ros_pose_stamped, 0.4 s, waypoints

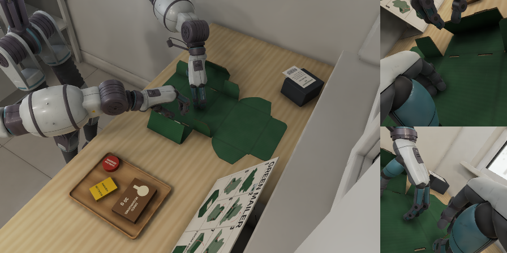R 627 -68 95, 33 28 -90, 68 60 43, 19, tips 22 39 153, 30 78 155, 6 79 154. L 637 98 22, 3 1 -100, -56 83 -1, 83, tips 21 -5 153, 30 -107 154, 6 -108 154. Base. Camera 945 -738 928, -23 59 -78, 92 39 2
right_pose: {position: {x: 0.6273, y: -0.0685, z: 0.0953}, orientation: {x: 0.402, y: 0.888, z: 0.201, w: 0.096}}
right_gripper: {position: 0.0191}
right_thumb: {thumb_x: 0.0221, thumb_y: 0.0390, thumb_z: 0.1532}
right_index: {index_x: 0.0297, index_y: 0.0783, index_z: 0.1547}
right_middle: {middle_x: 0.0057, middle_y: 0.0787, middle_z: 0.1545}
left_pose: {position: {x: 0.6365, y: 0.0984, z: 0.0222}, orientation: {x: -0.292, y: 0.956, z: 0.002, w: 0.017}}
left_gripper: {position: 0.0827}
left_thumb: {thumb_x: 0.0211, thumb_y: -0.0047, thumb_z: 0.1528}
left_index: {index_x: 0.0299, index_y: -0.1075, index_z: 0.1539}
left_middle: {middle_x: 0.0056, middle_y: -0.1082, middle_z: 0.1540}
base: {forward: 0.0000, left: 0.0000, turn_left: 0.000}

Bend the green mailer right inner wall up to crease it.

right_pose: {position: {x: 0.6169, y: -0.1570, z: 0.1098}, orientation: {x: 0.402, y: 0.888, z: 0.201, w: 0.093}}
right_gripper: {position: 0.0198}
right_thumb: {thumb_x: 0.0211, thumb_y: 0.0377, thumb_z: 0.1533}
right_index: {index_x: 0.0297, index_y: 0.0785, index_z: 0.1549}
right_middle: {middle_x: 0.0058, middle_y: 0.0782, middle_z: 0.1549}
left_pose: {position: {x: 0.6339, y: 0.1015, z: -0.0028}, orientation: {x: -0.292, y: 0.956, z: 0.003, w: 0.017}}
left_gripper: {position: 0.0795}
left_thumb: {thumb_x: 0.0219, thumb_y: -0.0087, thumb_z: 0.1528}
left_index: {index_x: 0.0299, index_y: -0.1079, index_z: 0.1544}
left_middle: {middle_x: 0.0055, middle_y: -0.1075, middle_z: 0.1548}
base: {forward: -0.0001, left: 0.0000, turn_left: 0.000}
